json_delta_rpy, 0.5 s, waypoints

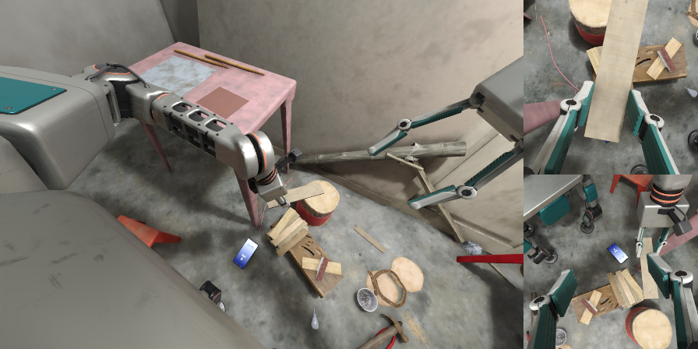R 589 -70 800, -43 43 -79, 55 82 15, 90. L 578 109 526, 26 -23 -94, -66 -76 0, 43. Camera 341 37 1040, 45 28 -85, 53 -85 0

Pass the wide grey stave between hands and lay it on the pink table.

{"right": {"position": {"x": 52.6, "y": 14.5, "z": -22.5}, "rotation": {"roll": 7.3, "pitch": 17.1, "yaw": -13.9}, "grip": 0.53}, "left": {"position": {"x": -0.6, "y": 6.3, "z": 138.7}, "rotation": {"roll": 0.4, "pitch": 0.1, "yaw": -11.9}, "grip": 0.23}}
